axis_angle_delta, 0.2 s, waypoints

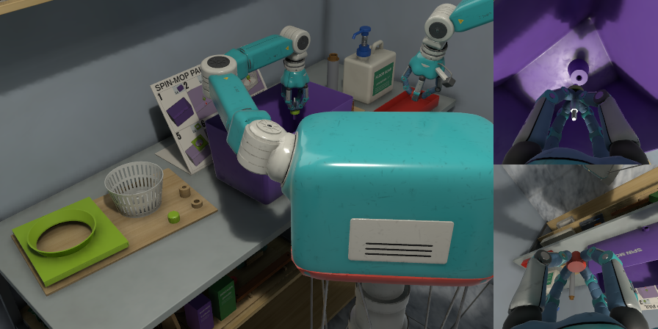R 381 -96 309, 26 12 -96, 30 93 20, 21, tips 0 -17 122, 18 0 123, 0 17 122, -16 0 122. L 556 229 175, 0 0 -100, 89 -45 0, 6, tips 0 8 122, 10 0 122, 0 -11 122, -9 0 122. Base. Camera -936 163 961, 82 13 -55, 12 -99 -5

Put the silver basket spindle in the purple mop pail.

right position: 0.0 0.0 0.0; gripper: 0.6; thumb: 0.1 2.8 -1.9; index: -4.0 -0.3 -3.5; middle: 0.5 -3.7 -3.0; ring: 3.4 -0.3 -2.5
left position: 0.4 -0.6 -1.4; rotation: -0.33 -0.94 0.00 0.3; gripper: 0.0; thumb: 0.0 -1.8 -1.3; index: -2.7 -0.2 -2.0; middle: 0.1 2.9 -2.2; ring: 2.8 -0.2 -2.2
base: 0.0 0.0 0.0
